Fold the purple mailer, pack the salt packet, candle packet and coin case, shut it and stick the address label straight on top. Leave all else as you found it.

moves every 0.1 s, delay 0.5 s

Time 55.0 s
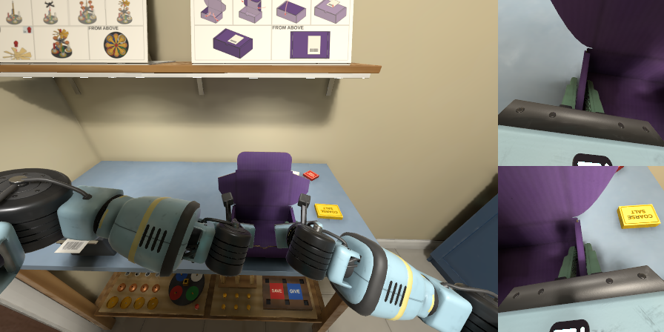C534 R533610333509566575599485501017e600596271 L487611333493568573599514497016e419549294

R499462490494504511500 L497462493495498490500e480479494
R503467483483501506540e495484515 L495466484484500495513e481475493
R509477482479495501540e506474514 L490476481478505500500e479478491
R518483485480489497540e523464509 L482483482478511504500e475481488
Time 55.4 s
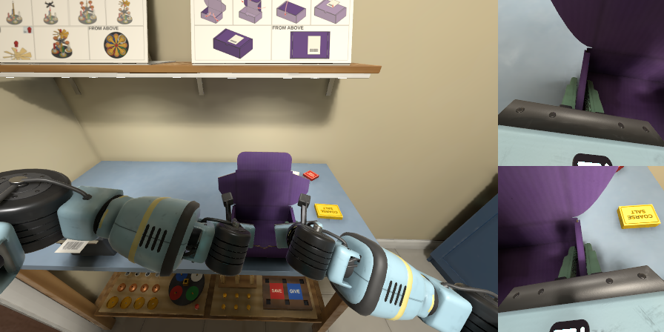C534 R533610333509567574599486501017e600596271 L487612333494569572599513496016e419550294

R531489489485481494527e543457497 L471489483481518507500e466487483
R541492492489475493500e553460483 L462492485485524508500e460491478
R545496494491473492500e547470475 L458495487487527508500e460494476
R543498498491472492500 L458497489487527508500
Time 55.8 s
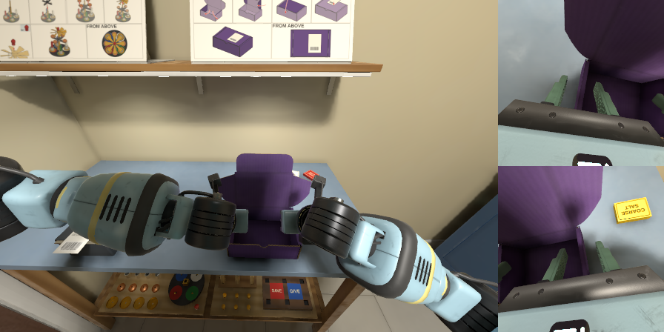C534 R533597326501578562600500499061e599593274 L485598328502580561600501496050e410542290

R538502503491472492500 L458499489486527509500
R532505508491472492500 L457498489486527509500
R523511515491472492500 L457497489487527509500
R516516522491472492500 L457497490487527508500
